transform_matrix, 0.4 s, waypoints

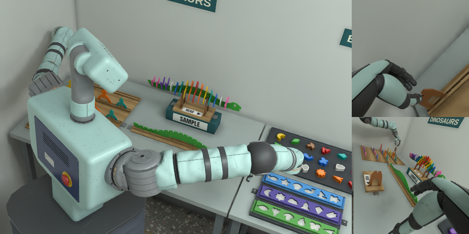R 500 -234 172, -32 32 -89, 41 89 17, 81, tips 13 -10 103, 18 89 104, 3 90 105. L 447 710 127, 0 -1 -100, -91 -41 0, 17, tips 12 -24 105, 18 -54 105, 3 -54 105. Base. Camera -496 -868 1354, 54 54 -65, 74 -67 7
right matrix: -0.854 0.414 -0.317 0.500 0.316 0.894 0.317 -0.234 0.414 0.170 -0.894 0.172; gripper: 0.081; thumb: 0.013 -0.010 0.103; index: 0.018 0.089 0.104; middle: 0.003 0.090 0.105
left matrix: 0.411 -0.912 0.004 0.447 -0.912 -0.411 -0.010 0.710 0.011 0.000 -1.000 0.127; gripper: 0.017; thumb: 0.012 -0.024 0.105; index: 0.018 -0.054 0.105; middle: 0.003 -0.054 0.105
base: 0.000 0.000 0.000

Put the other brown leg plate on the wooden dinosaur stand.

right matrix: -0.854 0.413 -0.317 0.500 0.315 0.894 0.317 -0.235 0.414 0.171 -0.894 0.172
left matrix: 0.426 -0.905 -0.002 0.449 -0.905 -0.426 -0.002 0.717 0.001 0.003 -1.000 0.119; thumb: 0.012 -0.025 0.105; index: 0.018 -0.053 0.105; middle: 0.003 -0.055 0.105
